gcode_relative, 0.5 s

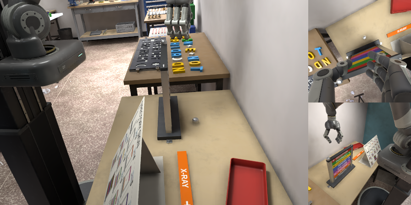R 538 265 399, 1 1 -100, -33 -94 -1, 42, tips 0 -34 175, 30 32 178, 0 32 178, -30 31 178. Base. Camera 610 -715 623, -19 86 -48, 98 17 -9

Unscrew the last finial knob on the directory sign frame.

G91 G1 X-82.6 Y108.4 Z-0.2 A0.0 B0.4 C-23.4 S42.5
